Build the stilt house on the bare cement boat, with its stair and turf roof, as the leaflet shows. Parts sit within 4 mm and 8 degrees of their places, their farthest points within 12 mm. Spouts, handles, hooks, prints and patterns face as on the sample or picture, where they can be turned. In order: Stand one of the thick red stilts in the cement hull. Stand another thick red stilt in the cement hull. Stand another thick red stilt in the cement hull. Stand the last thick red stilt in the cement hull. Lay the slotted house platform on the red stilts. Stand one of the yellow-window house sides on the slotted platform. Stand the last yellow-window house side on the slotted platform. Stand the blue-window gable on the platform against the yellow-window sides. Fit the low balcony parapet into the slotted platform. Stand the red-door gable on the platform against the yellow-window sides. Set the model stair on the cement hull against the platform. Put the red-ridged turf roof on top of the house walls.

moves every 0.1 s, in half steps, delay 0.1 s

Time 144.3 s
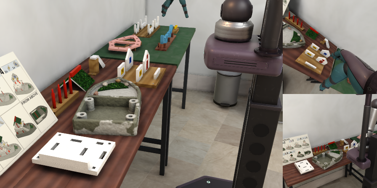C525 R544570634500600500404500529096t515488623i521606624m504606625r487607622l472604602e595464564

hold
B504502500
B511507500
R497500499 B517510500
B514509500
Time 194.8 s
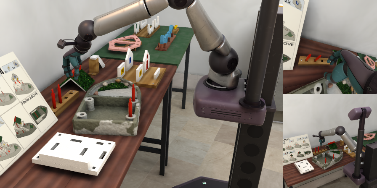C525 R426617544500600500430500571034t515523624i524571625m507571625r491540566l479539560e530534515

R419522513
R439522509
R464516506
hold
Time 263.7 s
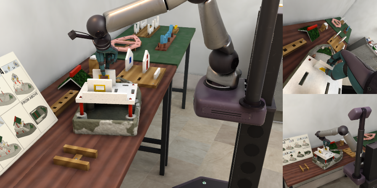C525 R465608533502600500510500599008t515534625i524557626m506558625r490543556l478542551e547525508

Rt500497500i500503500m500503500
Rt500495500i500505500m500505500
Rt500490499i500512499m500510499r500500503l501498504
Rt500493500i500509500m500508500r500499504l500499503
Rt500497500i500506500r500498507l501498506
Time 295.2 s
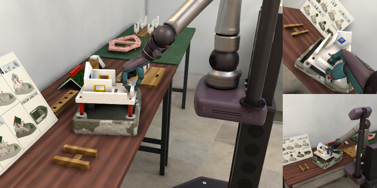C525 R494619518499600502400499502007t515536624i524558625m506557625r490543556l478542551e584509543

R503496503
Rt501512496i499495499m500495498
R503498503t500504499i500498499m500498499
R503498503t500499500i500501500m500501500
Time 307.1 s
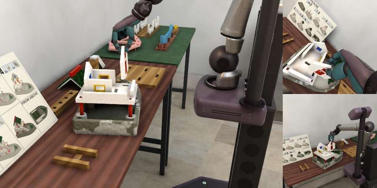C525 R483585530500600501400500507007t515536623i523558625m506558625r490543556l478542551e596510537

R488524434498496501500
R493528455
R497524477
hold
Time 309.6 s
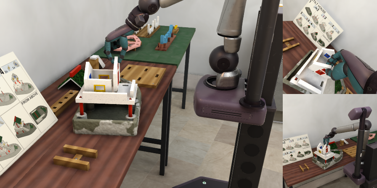C525 R478591519497600501400497503007t514535624i523558625m506557625r490543556l478542551e588509539

R499510503
R501514502
R501514502
R503514501
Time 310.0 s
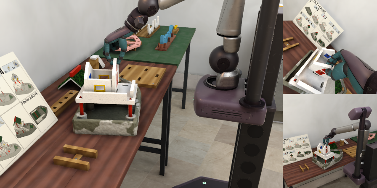C525 R477593519496600502400496503007t514535624i523558625m506557625r490543556l478542551e587509539

R503514501
R503514501
R503514501
R503516501
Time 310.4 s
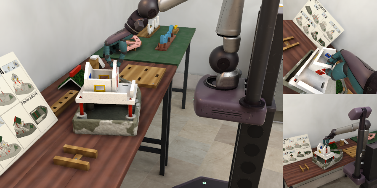C525 R477595519496600502400496503007t514535624i523558625m506557625r490543556l478542551e586509539

R503518501
R503520501
R503518503
hold
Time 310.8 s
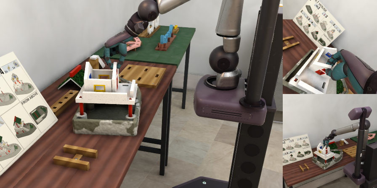C525 R477597519496600502400496503007t514535624i523557625m506557625r490543556l478542551e585509540

hold
R503508501
Rt502514496
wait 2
R503502501500500500500
R503498501
hold
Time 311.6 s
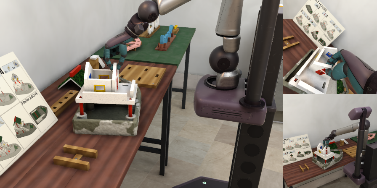C525 R477597519496600502400496503007t515535624i523558625m506557625r490543556l478542551e585509540

Rt501510497i499495498m500494497
Rt500504499i500498499m500498499
Rt500499500i500501500m500501500
Rt500497500i500503500m500503500
Rt500495500i500505500m500505500
Rt500490500i500510500m500510500r500498503l500499504
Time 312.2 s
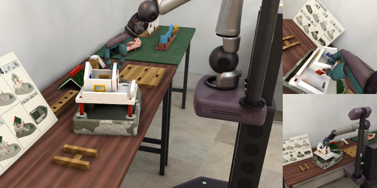C525 R477597519496600502400496503012t514533624i523560625m506560625r490543556l478542551e585509540

Rt500493500i500508500m500508500r500499503l500499503
Ri500504500r500498507l501498505
Rt501499500m500501500r500500504l500500503
Rr500500504l500500503
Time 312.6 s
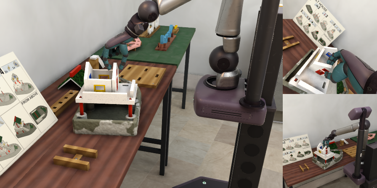C525 R477597519496600502400496503028t514525624i524568625m506568625r490541561l478540555e585509540

Rr500500502l500500502
Rr500500502
Rl501500501
Rr500499501l501500501
Rr500499501
Rr500499501l500499501
hold
R501496504
R501482504
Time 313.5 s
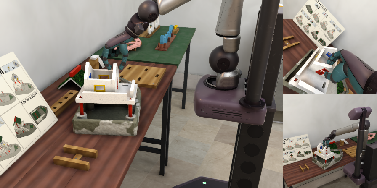C525 R477597519496600502400496503028t515525624i524568625m506568625r490540566l478539559e585509540

R501466504t500494500i500507500m500507500
R503450503t500486500i500514500m500514500
R501442504
R498450516
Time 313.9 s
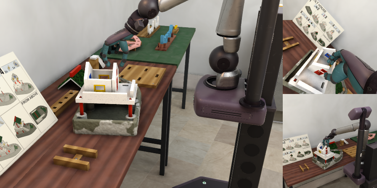C525 R477592519496600502400496503047t515516624i524578625m507578625r490540566l478539559e588509539

R494464533500502500500
R488484561
R480496584499504498500
R472508608499506498500
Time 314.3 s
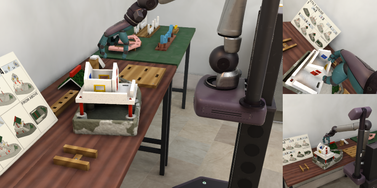C525 R476587525496600502400496503056t515511624i524582625m507582625r490540566l478539559e589509539

R468518625
R467526636500506500500
R466530641500506500500
R466532641500508500500
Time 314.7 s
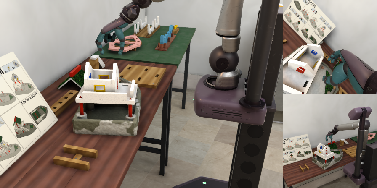C525 R471590544497600501400497506056t515511624i524582625m507582625r490540566l478539559e582509541

R466534641500508500500
R466534641500508500500
R466536641500508500500
R466536641500506500500
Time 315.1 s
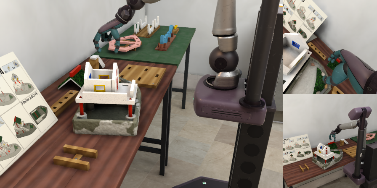C525 R465595566498600501401497511056t515511624i524582625m507582625r490540566l478539559e572510547

R466538641500506500500
R468540640500506500500
R467540638500508500500
R467540638500508500500
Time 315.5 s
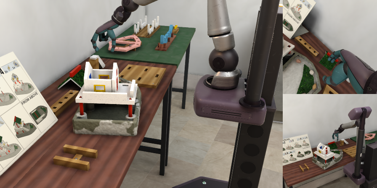C525 R459601588498600501401498514056t515511624i524582625m507582625r490540566l478539559e561514558

R467540636500508500500
R467540636500506500500
R468540636500506500500
R467540638500506500500
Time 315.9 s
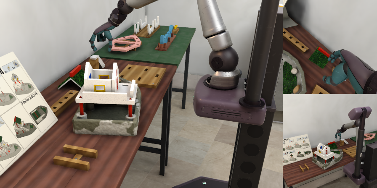C525 R453608609499600500402499518056t515511624i524582625m507582625r490540566l478539559e551522571

R468542636500508500500
R467542636500508500500
R468542636500508500500
R466544635500506500500
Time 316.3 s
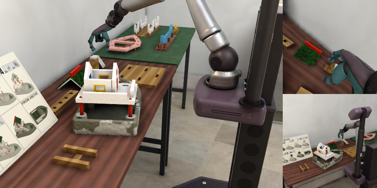C525 R448614631499600500402499521056t515511624i524582625m507582625r490540566l478539559e543534583

R468544634500506500500
R469544627500506500500
R472542613500506500500
R478538589
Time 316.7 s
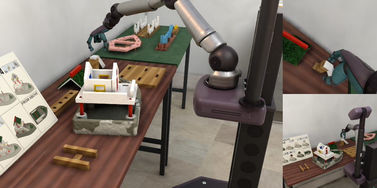C525 R442622652500600499403500525056t515511624i524582625m507582625r490540566l478539559e535551595

R484534567503504501500
R492522540
hold
R500502506
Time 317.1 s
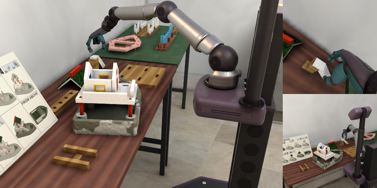C525 R439627663500600500404500526056t515511624i524582625m507582625r490540566l478539559e531562600

hold
R502498499500500500500
hold
hold
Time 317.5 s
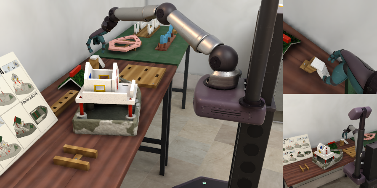C525 R439627663500600500404500527056t515511624i524582625m507582625r490540566l478539559e531563600

R501514497t500502500
R501532497t500507500i500497500m500498500r500500499
R501552497t500506500i500495500m500495500r500500501
R501562497i500495500
R501558497t500499500i500500501m500499500r500500501
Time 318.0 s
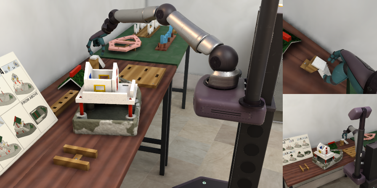C525 R439633663500600500404500526047t515517624i524578625m506579625r490540566l478539559e530565600

R500548496t500506500i500498500m500498500r500500499
R500530496t500499500i500499500m499500500r500500499
R501514497t500505499i500496499m500496499
Rt500499500i500499500m500498500
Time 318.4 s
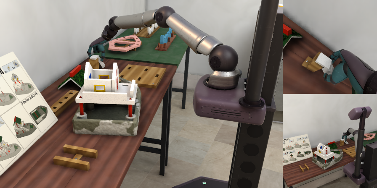C525 R439640663500600500404500527044t515518624i524576625m506577625r490540566l478539559e530567601

Rt500504500i500495500m500496500
Rm500496501
Rt500504500i500495500m500496500
Rt500503500i500495500m500495500
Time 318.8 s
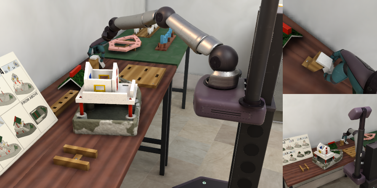C525 R439640663500600500404500527035t515522624i524571625m506573625r490540566l478539559e530567601

Rt500503500m500495500
Rt500499500i500501500m500495500
Rt500502500i500499500m500499500
Rt500509498i500496499m500498498r500500499l501500499
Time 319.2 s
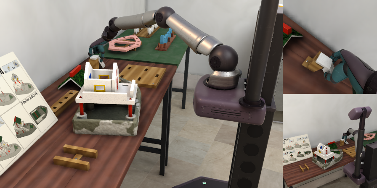C525 R439640663500600500404500527032t515521624i524570625m506568626r490540566l478539559e530567601

Rt501516497i499492499m500495498r500500497l501500497
Rt501516496i499492498
Ri499491498m500492498r500500497l501500497
Rt501515497r500500497l501501498
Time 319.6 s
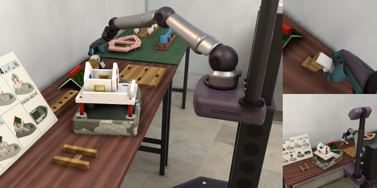C525 R439640663500600500404500527029t515524624i524568625m506569625r490540563l479539556e530567601

Rl500501498
Rr500500497l500500498
Rl500500498
Rt502516496r500501497l500501498
